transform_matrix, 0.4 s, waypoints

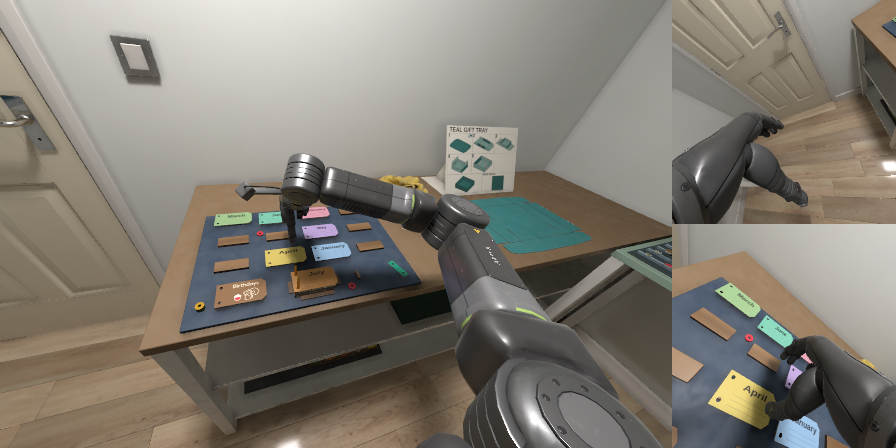R 567 -268 86, 0 -1 -100, 94 -34 0, 69, tips 15 4 124, 24 89 125, 6 89 125, -10 40 66, -21 39 60. L 405 450 289, 0 0 -100, -100 0 0, 96, tips 15 12 123, 21 -106 124, 4 -106 125, -13 -107 122, -28 -104 102. Base. Head -38 30. Camera 152 -54 470, 59 -53 -61, -60 -79 11
right matrix: 0.344 0.939 0.001 0.567 0.939 -0.344 -0.010 -0.268 -0.009 0.005 -1.000 0.086; gripper: 0.069; thumb: 0.015 0.004 0.124; index: 0.024 0.089 0.125; middle: 0.006 0.089 0.125; ring: -0.010 0.040 0.066; little: -0.021 0.039 0.060
left matrix: 0.001 -1.000 -0.001 0.405 -1.000 -0.001 -0.002 0.450 0.002 0.001 -1.000 0.289; gripper: 0.096; thumb: 0.015 0.012 0.123; index: 0.021 -0.106 0.124; middle: 0.004 -0.106 0.125; ring: -0.013 -0.107 0.122; little: -0.028 -0.104 0.102
base: 0.000 0.000 0.000
head: -0.658 0.527

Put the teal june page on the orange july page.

right matrix: 0.350 0.937 0.013 0.714 0.937 -0.350 -0.003 -0.285 0.002 0.013 -1.000 0.058; gripper: 0.070
left matrix: 0.001 -1.000 -0.002 0.405 -1.000 -0.001 -0.003 0.450 0.003 0.002 -1.000 0.289
